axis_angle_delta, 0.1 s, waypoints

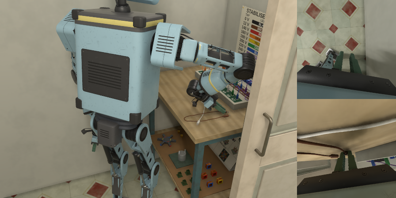R 266 -452 835, 24 -75 -61, 95 30 0, 11. L 33 288 473, -15 21 -97, 88 47 -4, 20. Base. Camera -1050 -660 1682, 76 38 -52, 44 -90 -2

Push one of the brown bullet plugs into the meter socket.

right position: -0.2 -0.1 -0.1; rotation: 0.33 0.35 -0.87 0.6; gripper: 0.0
left position: 0.1 0.0 0.0; rotation: 0.90 -0.13 0.41 1.0
base: 0.0 0.0 0.0
